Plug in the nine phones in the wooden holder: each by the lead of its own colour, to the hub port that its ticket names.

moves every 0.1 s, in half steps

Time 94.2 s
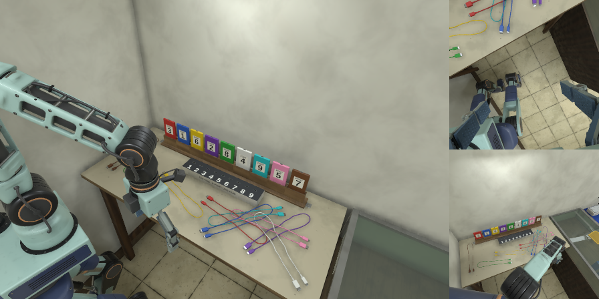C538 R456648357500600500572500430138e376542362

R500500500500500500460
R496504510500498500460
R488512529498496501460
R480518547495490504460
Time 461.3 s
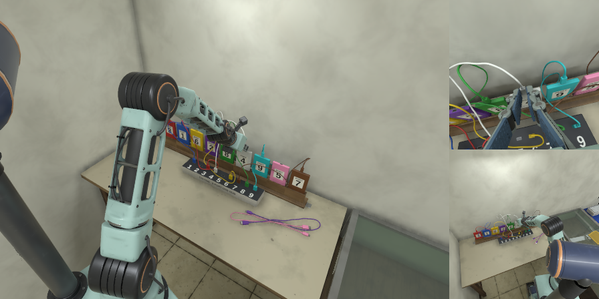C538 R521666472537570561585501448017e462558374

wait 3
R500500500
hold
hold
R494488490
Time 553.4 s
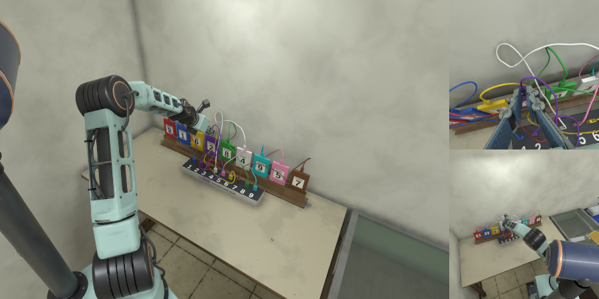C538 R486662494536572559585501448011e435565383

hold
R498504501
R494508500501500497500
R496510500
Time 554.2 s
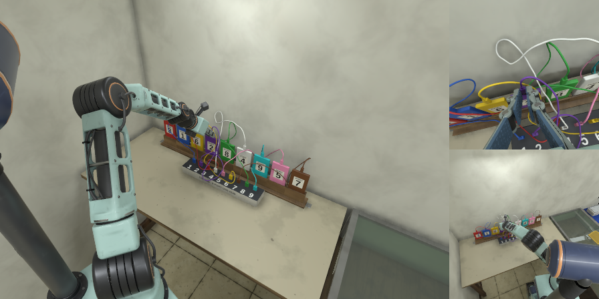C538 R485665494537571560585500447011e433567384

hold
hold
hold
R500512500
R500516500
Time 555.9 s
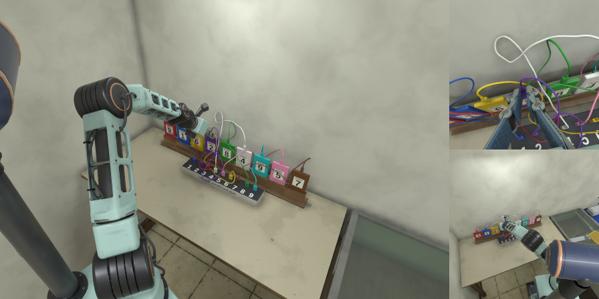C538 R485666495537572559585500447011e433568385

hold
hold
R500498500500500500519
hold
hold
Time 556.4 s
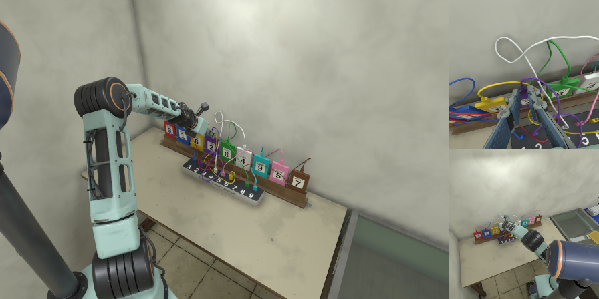C538 R485666495537572559585500447021e433567385

hold
hold
hold
hold
Re511496500
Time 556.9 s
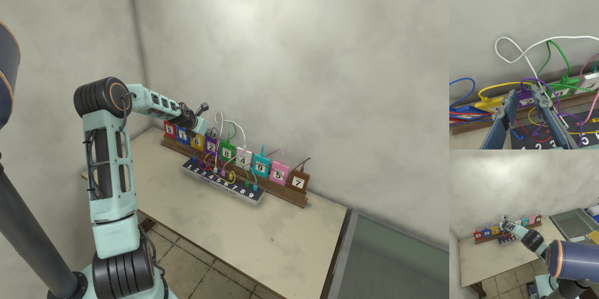C538 R485666495537572559585500448030e433567385

R502500499
Re518494497
Re522494496
Re523494497
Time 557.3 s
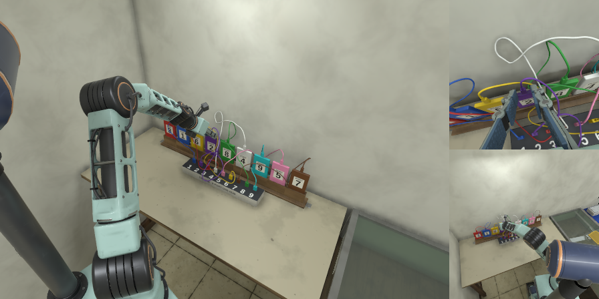C538 R485666494537572559585500448030e437566384

R500498500500500500520e520494496
R496490495e511490491
R492482486e500482483
R483468473e492472469
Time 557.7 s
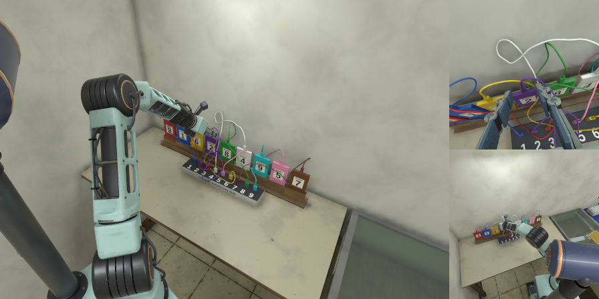C538 R484663492537572559585500448050e439564382

R476458462e490466452
R468448453e489460440
R464442443e489454429
R460442438e491456424
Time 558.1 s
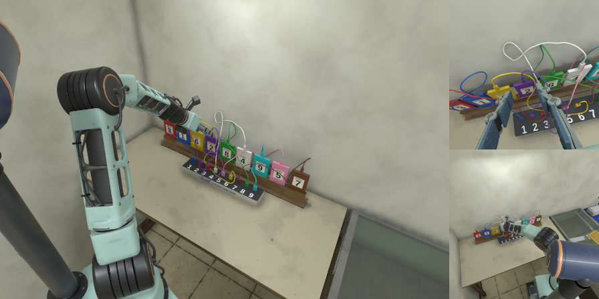C538 R477651481536572560585500448050e436555369

R459446435e494460421
R464456441e500468429
R469466450e504474440
R476476462e507482454
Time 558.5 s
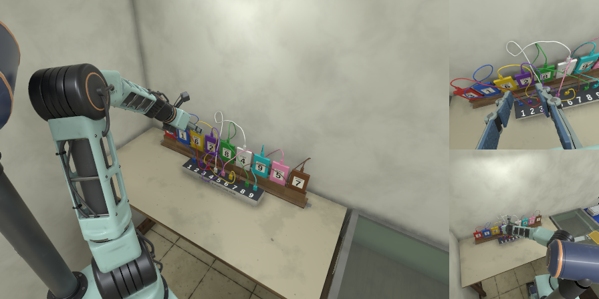C538 R469642469536572560585500448050e436547353

R483484474e507488469
R490492487e504494483
Re500498496
hold
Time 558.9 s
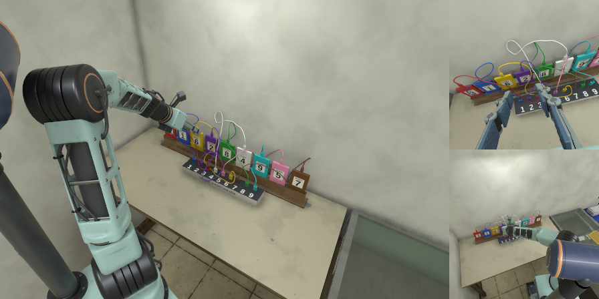C538 R468641466536572559585500448050e437546349

hold
hold
R500500500
hold
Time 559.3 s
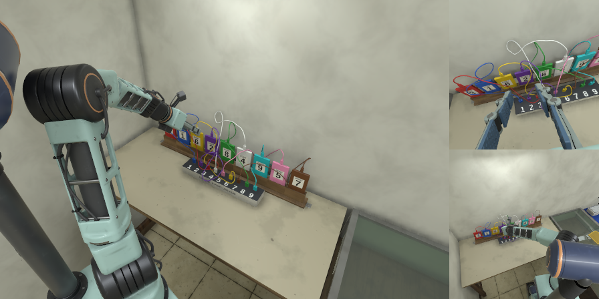C538 R468641466536572559585500448050e437546349

hold
hold
hold
hold
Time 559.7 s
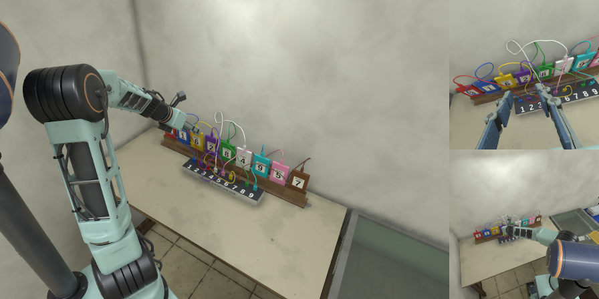C538 R468641466536572559585500448050e437546349

done
